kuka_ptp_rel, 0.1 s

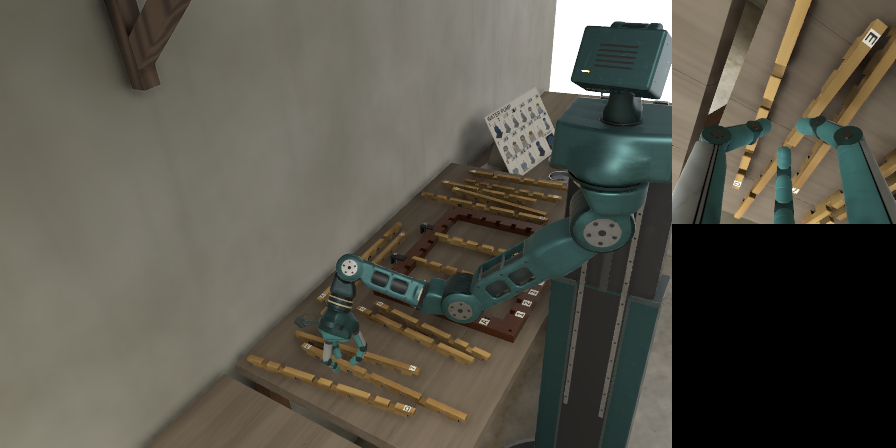R joints 74 41 67 41 -93 114, 308 -491 75, 5 0 -100, -100 0 -5, 35, tips 0 -26 152, 22 13 152, -22 13 152. Torso joints 693. Base. Camera 1044 170 1072, -65 -55 -52, -58 81 -12

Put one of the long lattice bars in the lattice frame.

PTP_REL {A1 -0.07, A2 0.03, A3 -0.10, A4 -0.05, A5 0.08, A6 0.00}
GRIP(35.1)
SET_base({forward 6.3, left 0.0, turn_left -0.01})
